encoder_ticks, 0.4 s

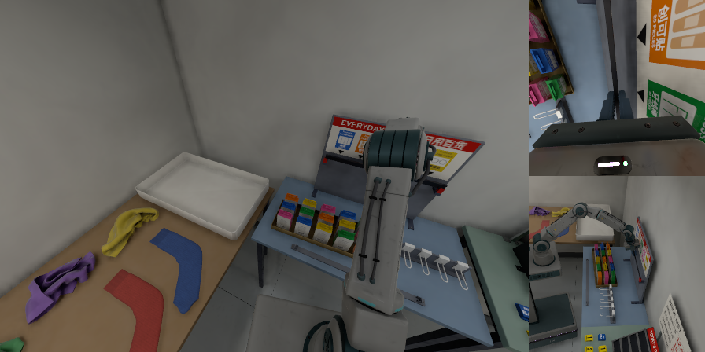R joints 2 45 -30 73 30 50 68, 714 -214 290, 32 -8 -94, 92 -23 33, 8. Torso joints 559. Base. Camera 5 166 817, 72 14 -68, 20 -98 0
2066,2556,1708,2874,2387,2620,2820,8,559,0,0,2048

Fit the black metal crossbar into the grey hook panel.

2072,2572,1708,2844,2387,2629,2828,23,559,0,0,2048
